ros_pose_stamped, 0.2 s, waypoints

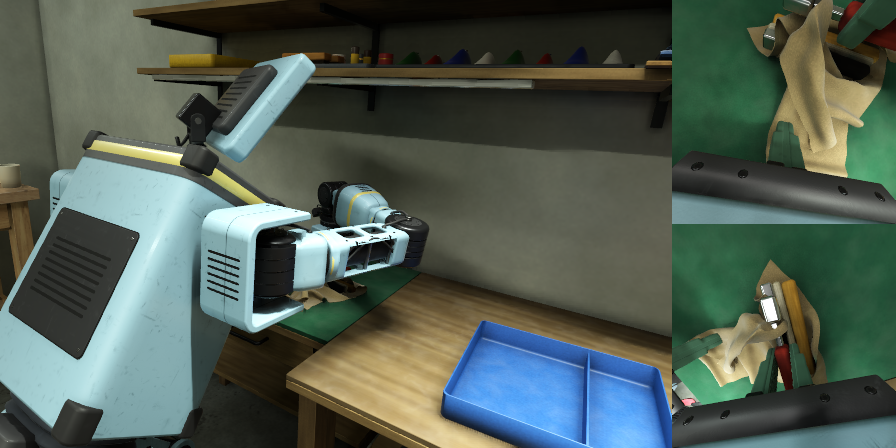R 534 -62 71, 1 5 -100, 98 -18 0, 17. L 419 -13 17, 49 -4 -87, -7 -100 1, 0. Base. Camera -428 -712 513, 81 53 -27, 56 -83 5
right_pose: {position: {x: 0.5340, y: -0.0624, z: 0.0714}, orientation: {x: -0.766, y: -0.642, z: -0.021, w: 0.018}}
right_gripper: {position: 0.0174}
left_pose: {position: {x: 0.4186, y: -0.0132, z: 0.0168}, orientation: {x: 0.967, y: -0.033, z: 0.251, w: 0.012}}
left_gripper: {position: 0.0000}
base: {forward: 0.0000, left: 0.0000, turn_left: 0.000}

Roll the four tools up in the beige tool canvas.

right_pose: {position: {x: 0.5431, y: -0.0629, z: 0.0764}, orientation: {x: -0.771, y: -0.636, z: -0.027, w: 0.018}}
right_gripper: {position: 0.0086}
left_pose: {position: {x: 0.4159, y: -0.0122, z: 0.0058}, orientation: {x: 0.970, y: -0.036, z: 0.240, w: 0.009}}
left_gripper: {position: 0.0001}
base: {forward: -0.0001, left: 0.0000, turn_left: 0.000}
